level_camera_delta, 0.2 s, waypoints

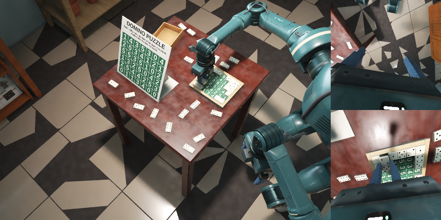R 123 1112 812, 0 100 0, 67 0 75, 23. L 239 920 325, 0 100 0, 18 0 -98, 110. Base. Camera 1879, -4 86 50, 100 4 0

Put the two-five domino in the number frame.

R500504500499499500490 B500500500
